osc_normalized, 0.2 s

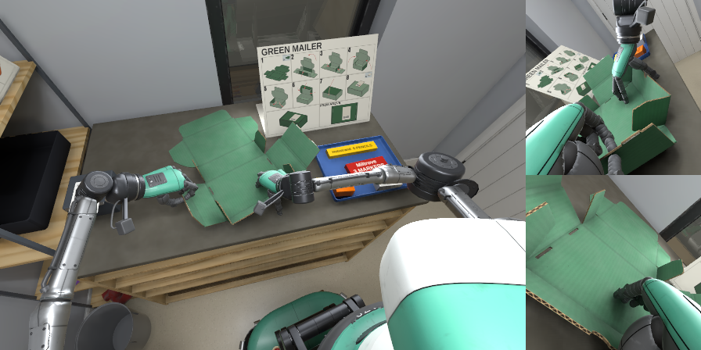R 490 22 18, -1 -1 -100, 98 19 -1, 96, tips 16 -12 123, 21 104 125, 4 107 125, -12 107 121, -28 103 103. L 532 246 99, 4 -23 -97, -16 96 -23, 0, tips 17 -34 106, 20 -48 106, 6 -44 69, -10 -40 61, -21 -40 56. Base. Camera 175 176 679, 51 -21 -84, -38 -93 1

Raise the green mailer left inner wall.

[0.000, 0.000, 0.000, 0.000, 0.000, 0.000, -1.00, 0.000, 0.000, 0.000, 0.000, 0.000, 0.000, -0.004, 0.006, -0.001, 0.000, 0.000, 0.000, 0.000, 0.000, 0.000, 0.024, -0.132, 0.068, 0.224, 0.038, 0.001, 1.00, 0.000, -0.006, -0.005, 0.002, 0.007, -0.009, 0.000, 0.000, -0.012, 0.001, 0.000, -0.009, 0.000, -0.004, -0.011, 0.000, 0.000, 0.000]
